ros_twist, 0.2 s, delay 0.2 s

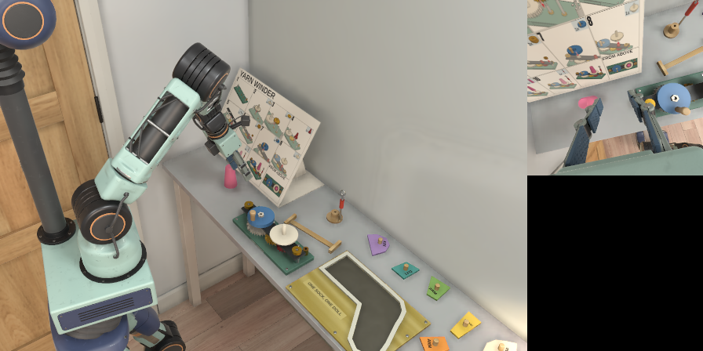R 453 316 131, 37 9 -93, 24 -97 0, 58. Base. Camera 23 -921 1176, 29 72 -63, 93 -38 0

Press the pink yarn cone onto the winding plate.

twist: {linear: {x: -0.021, y: 0.131, z: -0.038}, angular: {x: 0.10, y: -0.19, z: 0.02}}
gripper: {position: 0.058}
cmd_vel: {linear: {x: 0.000, y: 0.000}, angular: {z: 0.00}}
